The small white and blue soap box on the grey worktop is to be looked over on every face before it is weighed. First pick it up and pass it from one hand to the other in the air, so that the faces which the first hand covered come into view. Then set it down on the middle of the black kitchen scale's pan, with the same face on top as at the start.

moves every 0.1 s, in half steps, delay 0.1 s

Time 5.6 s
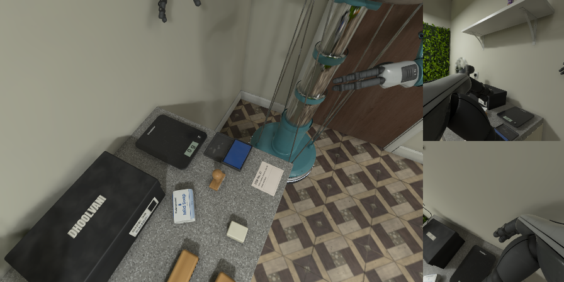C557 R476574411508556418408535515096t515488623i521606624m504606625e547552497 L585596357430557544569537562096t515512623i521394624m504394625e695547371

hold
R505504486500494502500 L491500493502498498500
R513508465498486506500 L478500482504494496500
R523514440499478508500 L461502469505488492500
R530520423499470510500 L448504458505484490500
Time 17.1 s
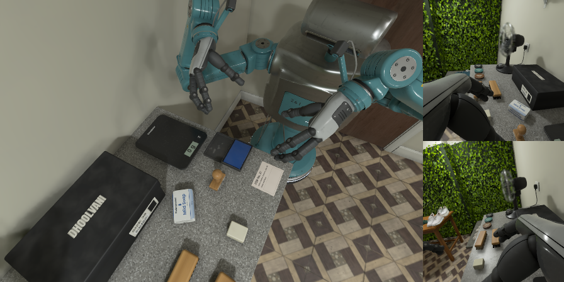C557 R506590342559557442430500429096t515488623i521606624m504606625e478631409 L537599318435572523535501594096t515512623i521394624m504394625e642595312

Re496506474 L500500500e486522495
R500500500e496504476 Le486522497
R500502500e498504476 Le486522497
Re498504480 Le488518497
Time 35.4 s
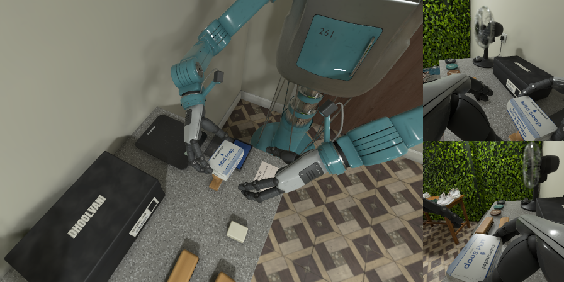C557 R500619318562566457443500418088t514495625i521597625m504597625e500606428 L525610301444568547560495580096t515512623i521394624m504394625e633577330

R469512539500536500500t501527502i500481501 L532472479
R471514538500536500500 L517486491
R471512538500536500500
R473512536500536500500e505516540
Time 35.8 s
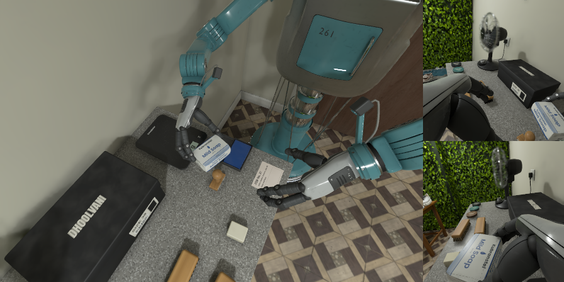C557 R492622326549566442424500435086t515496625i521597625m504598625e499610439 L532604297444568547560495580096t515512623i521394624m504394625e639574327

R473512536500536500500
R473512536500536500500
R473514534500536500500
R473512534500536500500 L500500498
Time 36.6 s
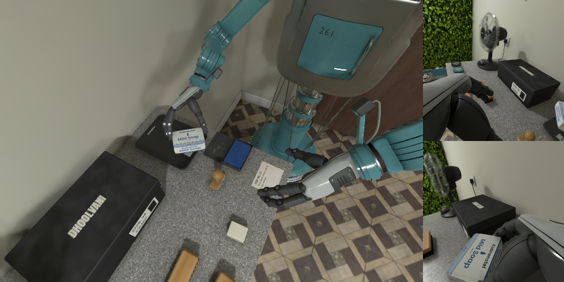C557 R478627341512565425401500484086t515496625i521597625m504598625e505620450 L532604296444568547561495579096t515512623i521394624m504394625e638574327

R473514534500536498500e516516501
R472512532500536500500e514514497
R474514532500536500500e517514493
R474512532500536500500 L500500500
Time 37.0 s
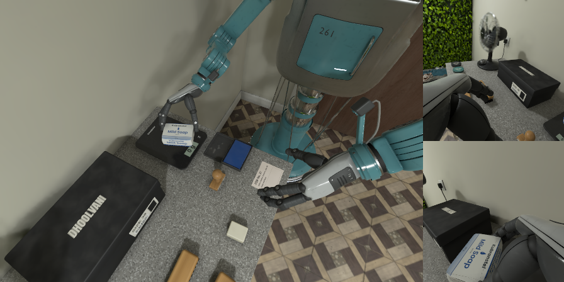C557 R471630348492565425401500511086t514496625i521597626m504598625e509624450 L532604296444568547561495579096t515512623i521394624m504394625e638574327

R472512532502536500500
R472516532502536500500
R472518532500536500500
R472528532500536500500
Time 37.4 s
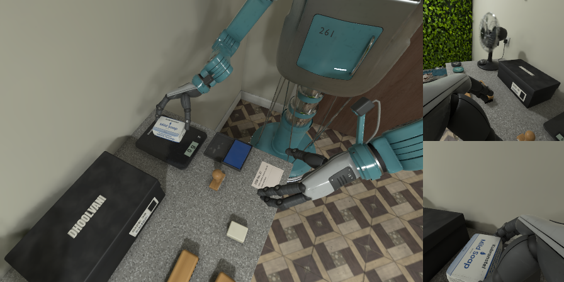C557 R465633356472565430407500537086t514496625i521597626m504598625e513627448 L532604296444568547560495579096t515512623i521394624m504394625e638574327

R474536528500534500500
R483544519500522500500e511506493
R493544509500510500500e506506502
R496528504
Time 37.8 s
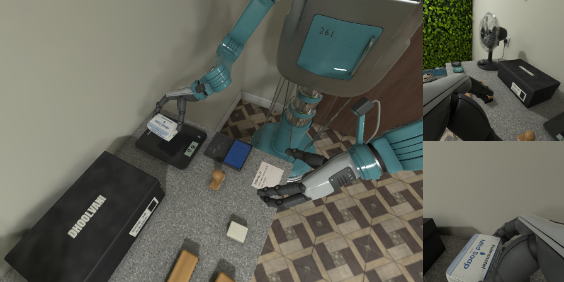C557 R459640362457565438418501557086t514496625i521597626m504597626e517629445 L532604296444568547560495579096t515512623i521394624m504394625e638574327

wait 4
Rt502525502m500489500
hold
hold
hold
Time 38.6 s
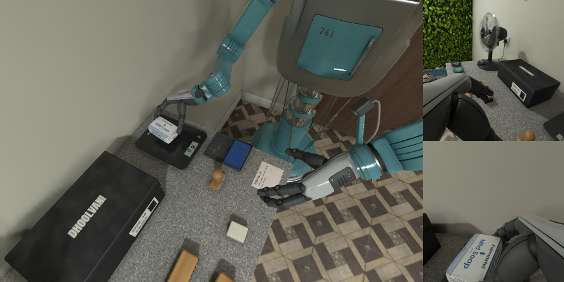C557 R459644362457565438418501558086t514496625i521597626m504597626e517629446 L532604296444568547560495579096t515512623i521394624m504394625e638574327

hold
hold
hold
hold
hold
hold
hold
hold
hold
hold
hold
hold
hold
hold
hold
Rt501524502i499480501
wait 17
Rt500524502
hold
hold
hold
hold
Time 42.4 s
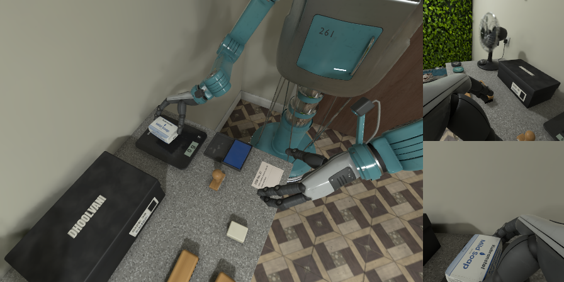C557 R459644362457566438418501558085t514495625i521596626m504596626e517629446 L532604296444568547560495579096t515512623i521394624m504394625e638574327

hold
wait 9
R502516500
R504530502
R504532502
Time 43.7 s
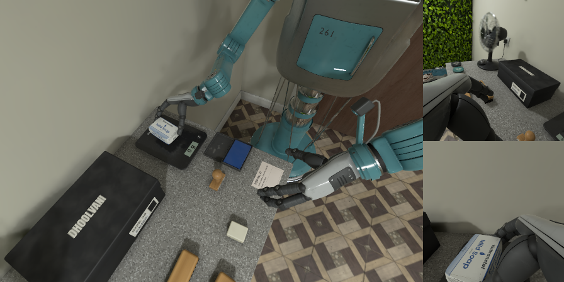C557 R459646362457566438418500558085t514495625i521596626m504596626e518630446 L532604296444568547560495579096t515512623i521394624m504394625e638574327

R504526502
R502522500
R500518500
hold
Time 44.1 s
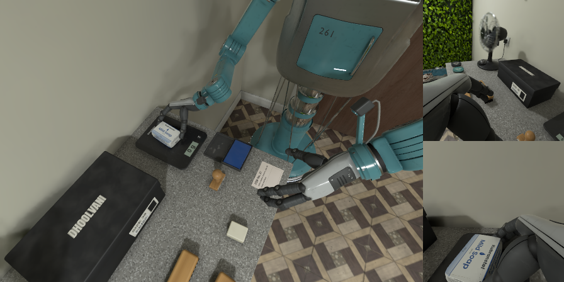C557 R459652362457565438418500558085t514495624i521596626m504596626e519631447 L532604296444568547560495579096t515512623i521394624m504394625e638574327

hold
R500506500
hold
hold
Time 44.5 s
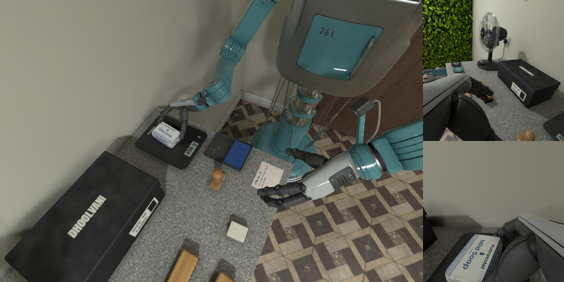C557 R459652362456565438418500558086t514495624i521596626m504596626e520631447 L532604296444568547561495579096t515512623i521394624m504394625e638574327

Rt502522502i499483501m500491500
Rt501509502i499493501m500496500
Rt500499500i500501500m500501500
hold
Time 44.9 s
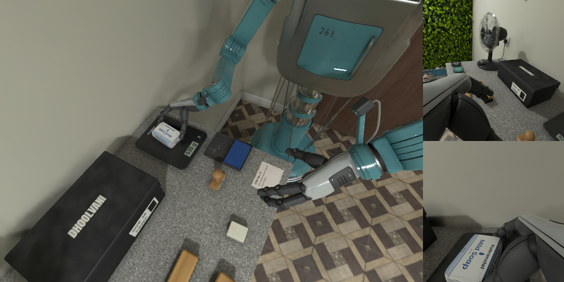C557 R459652362456565438418500558087t514494624i521596626m504596626e520631447 L532604297444568547561495579096t515512623i521394624m504394625e638574327

Rt500499500i500502500m500502500
Rt500499500i500502500m500502500
Rt500499500i500502500m500503500
hold
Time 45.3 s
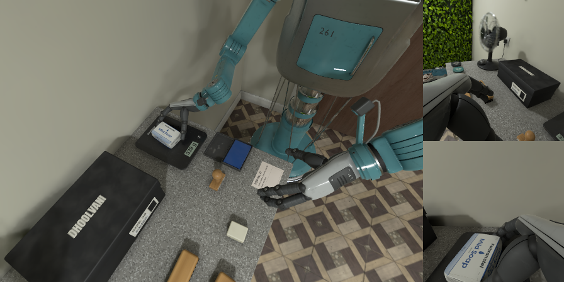C557 R459652362457565438418500558094t514490623i522600625m504599625e520631447 L532604296444568547561495579096t515512623i521394624m504394625e638574327

Rt499501500i499501500
hold
Rt499502500i499499501
R504490506t500499500i500504499m500505500
